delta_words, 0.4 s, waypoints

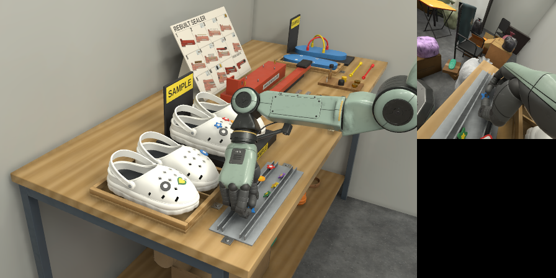R 110 657 861, 16 98 -8, -41 -1 -91, 6, tips 22 37 129, 24 71 131, 8 52 80, -13 50 72. Base. Camera 644, 1 47 88, 100 -2 0

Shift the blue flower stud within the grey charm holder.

R right 1 up 12 near 2 tipaway 10 cw 5 tipleft 9 close 6t500502499i501497498m500500501r500500500 B500500500
